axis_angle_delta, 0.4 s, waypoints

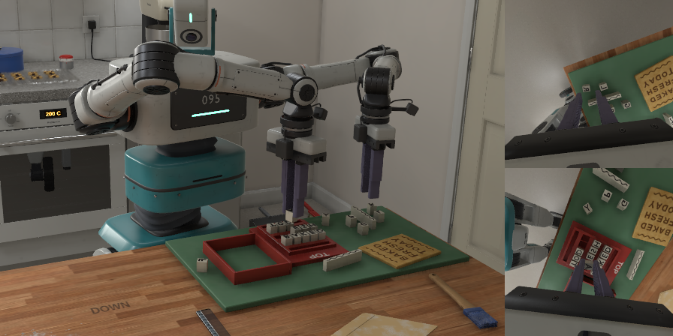R 394 50 89, 0 -1 -100, 99 12 0, 20. L 365 305 75, 1 -1 -100, 93 -37 1, 33. Base. Camera 1555 -922 677, -76 57 -31, 59 81 2

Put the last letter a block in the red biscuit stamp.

right position: -2.7 3.8 -0.8; rotation: 0.03 0.02 -1.00 17.0; gripper: 1.8
left position: -0.3 0.9 -1.1; rotation: 0.72 0.47 -0.50 0.7
base: 0.0 0.0 0.0
